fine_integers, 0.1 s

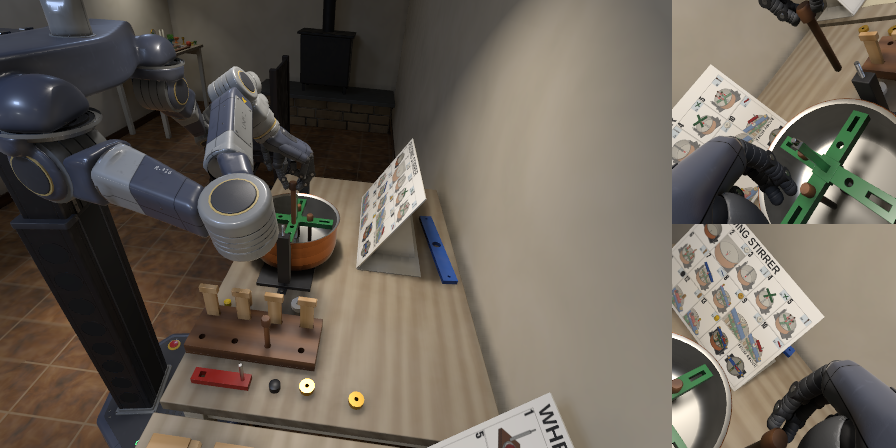R 417 -10 312, 0 0 -100, 98 18 0, 13, tips 16 30 124, 24 59 126, 7 57 126, -10 43 58, -21 42 52. L 361 200 243, 0 0 -100, -82 57 0, 32, tips 15 -23 124, 24 -70 126, 6 -70 125, -10 -40 66, -21 -39 59. Base. Camera 441 -714 696, 9 81 -57, 100 -7 7
41729,-979,31204,20068,24119,22,1289,1558,2994,12436,2377,5904,12557,662,5662,12557,-1013,4255,5763,-2129,4152,5236,36072,20045,24276,-14482,27855,71,3236,1545,-2305,12446,2403,-7037,12592,637,-7046,12531,-959,-4049,6637,-2119,-3912,5921,0,0,0

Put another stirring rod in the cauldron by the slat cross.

41372,3411,29025,20080,24140,89,0,1556,3731,12282,2308,5600,12453,634,5201,12366,-1028,4233,5779,-2084,4159,5231,36110,20060,24278,-14478,27859,69,3235,1550,-2315,12446,2400,-7042,12591,634,-7030,12530,-964,-4049,6596,-2096,-3914,5923,14,0,0
